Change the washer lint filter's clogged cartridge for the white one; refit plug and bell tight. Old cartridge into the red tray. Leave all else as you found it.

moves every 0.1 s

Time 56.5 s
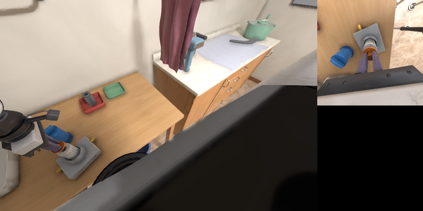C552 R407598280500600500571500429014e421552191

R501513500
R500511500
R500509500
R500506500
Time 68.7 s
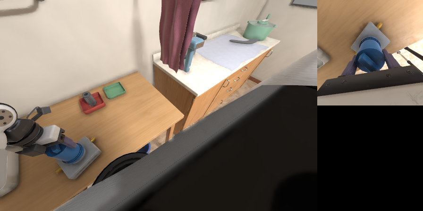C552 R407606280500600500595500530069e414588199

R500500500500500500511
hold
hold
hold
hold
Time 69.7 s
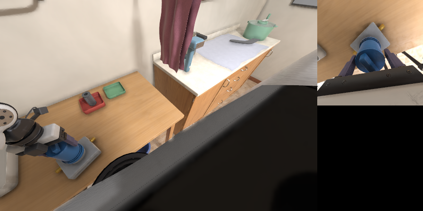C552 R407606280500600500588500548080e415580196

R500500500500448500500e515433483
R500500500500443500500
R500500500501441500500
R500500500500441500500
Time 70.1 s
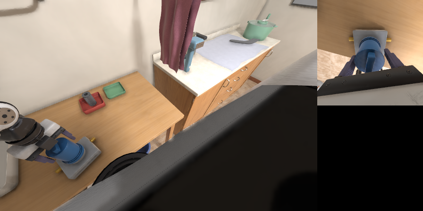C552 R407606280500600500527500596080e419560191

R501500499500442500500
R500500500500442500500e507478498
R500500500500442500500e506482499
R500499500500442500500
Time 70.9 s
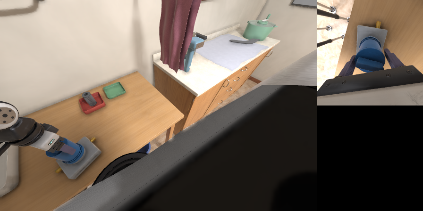C552 R407606280500600499401500514080e424546191

R500500500501442500500e503495499
R500500500500442500500e500500499
R500500500500442500500e500500500
R500500500500442500500e499503500
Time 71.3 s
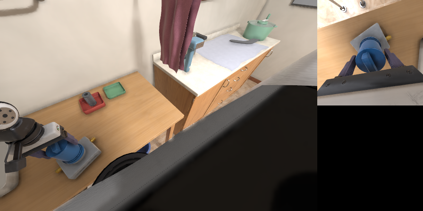C552 R407606280500600500424500435080e424545191

R500500500500442500500e501498500
R500500500500442500500e502495501
R500500500500442500500e499503500
R500500500500442500500e499502501
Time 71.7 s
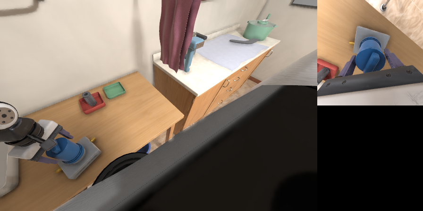C552 R407606280500600500498500400080e424545191

R500500500500442500500e499503500
R500500499499442500500e501498500
R500500500499442500500e498504500
R500500500500447500500e500499500
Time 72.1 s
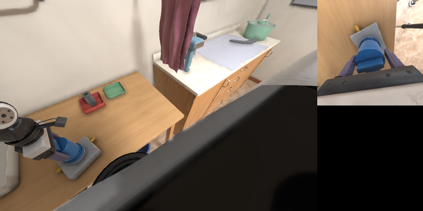C552 R407606280500600500574500432080e424545191

R500500500500455500500
R501500500500470500500
R500500500500487500500
hold
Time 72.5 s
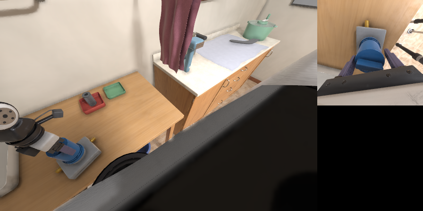C552 R407606280500600500596500472080e425543191

hold
hold
R500499500
R500499500500500501460
R500500500500500501460
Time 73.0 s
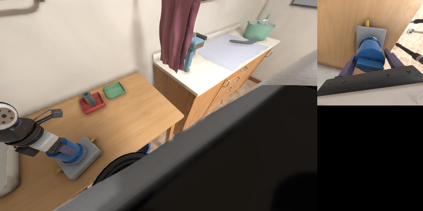C552 R407606280500600500596500472080e425542191

R500500500500500500460
R499500500500500500460
R500500500500500500490
R500500500500500500490
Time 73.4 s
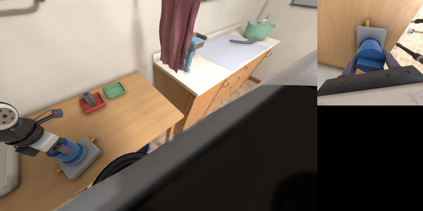C552 R407606280500600500596500472069e425542191

R500500500500503500490
R500500500500517500500e497509499
R500500500500534500500
R500500500500548500500
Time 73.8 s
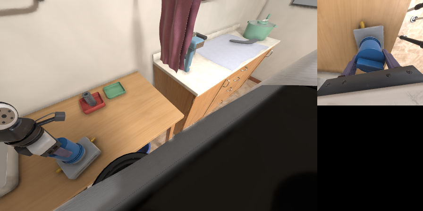C552 R407606280500600500581500442069e424545191

R500500500500554500500e492523498
R500500500499557500500
R500500500499558500500
R500500500499558500500
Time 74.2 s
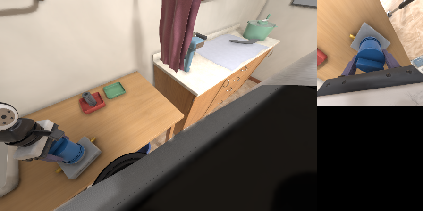C552 R407606280500600500511500401069e421555190

R499500500499557500500e493521501
R499500500499557500500
R499500500499558500500e497507501
R499500500500558500500e500498501
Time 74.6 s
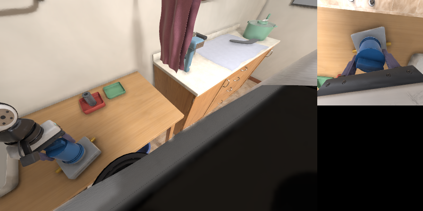C552 R407606280500600500434500425069e419562191

R500500501500558500500
R500500501500558500500e500496501
R500500501500558500500
R500500501500557500500e498504502
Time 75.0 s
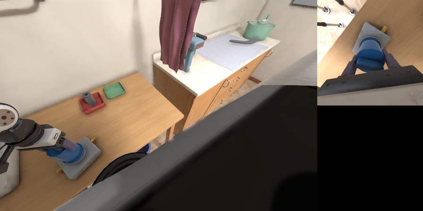C552 R407606280500600500400500500069e419562191

R500500501500557500500e501495500
R500500501500558500500
R500500501500558500500e500498500
R500500501500558500500e501496499
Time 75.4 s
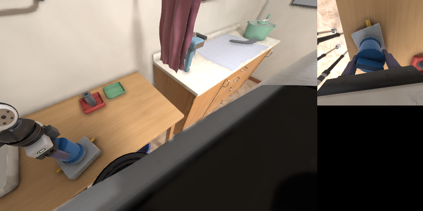C552 R407606280500600500433500574069e419562191

R500500501500558500500
R500500501500558500500e500499500
R500500501500558500500e500498500
R500500501500557500500e499502500
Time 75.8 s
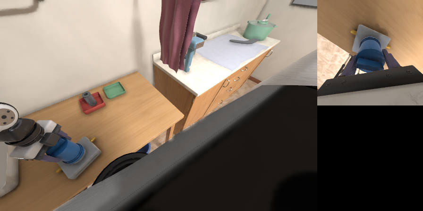C552 R407606280500600500511500599069e419561191

R500500500500557500500e501496500
R500500500500558500500
R500500500500557500500
R500500500500550500500
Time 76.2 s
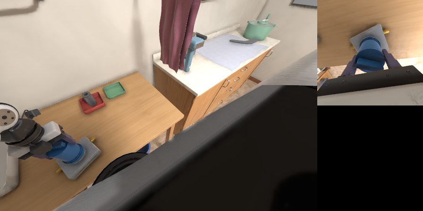C552 R407606280500600500580500559069e418564191

R500500500500539500511
R500500500500523500500
hold
hold
